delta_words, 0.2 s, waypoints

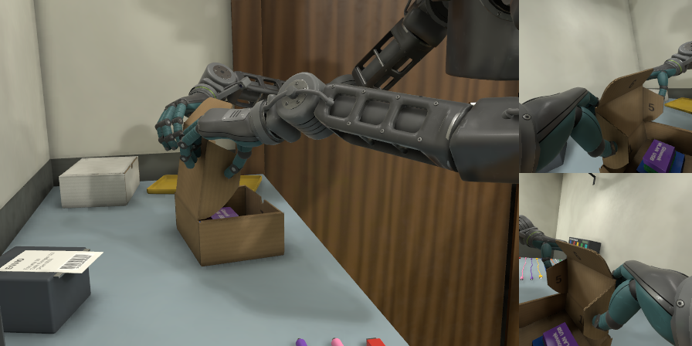R -136 181 1080, 7 80 -60, -61 -44 -66, 50, tips 16 14 125, 21 79 126, 4 79 125, -13 79 121. L -79 179 910, -32 79 52, 87 47 -18, 46, tips 15 -16 124, 21 -78 125, 4 -77 125, -12 -74 122. Base. Camera 349, 0 21 98, 100 2 0

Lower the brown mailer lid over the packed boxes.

R right 16 down 18 away 3 tipnear 2 tipleft 4 close 4t501503500i500499500m500500500r500500500 L right 14 down 19 away 6 tipnear 1 cw 1 tipleft 5 close 11t501492499i500504500m500501500r500502500 B500500500
